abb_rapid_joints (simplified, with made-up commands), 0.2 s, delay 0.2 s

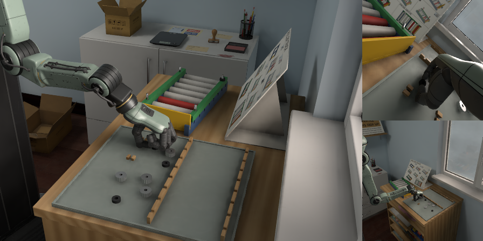R joints -1 1 97 18 -62 -28, 581 86 5, 4 3 -100, 90 44 5, 9, tips 22 35 128, 24 74 130, 8 52 88, -14 48 79. Torso joints 758. Base. Camera 1153 -718 668, -45 74 -49, 84 54 4
MoveAbsJ [-1.3,1.1,97.1,18.0,-62.1,-27.7], v10, fine, tool0;
g_MoveTo 9.1;
Set_thumb [22.0,34.8,127.6];
Set_index [24.1,73.8,130.1];
Set_middle [8.2,52.3,87.9];
Set_ring [-13.7,48.3,78.5];
Set_torso [757.7];
Set_base [0.0,0.0,0.0];

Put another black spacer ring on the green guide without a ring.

MoveAbsJ [-1.3,1.1,97.7,17.9,-62.7,-27.5], v20, fine, tool0;
g_MoveTo 8.4;
Set_thumb [22.0,35.1,128.8];
Set_index [24.0,72.6,130.3];
Set_middle [8.2,52.3,86.9];
Set_ring [-13.7,48.3,77.1];
Set_base [-0.1,0.0,0.0];
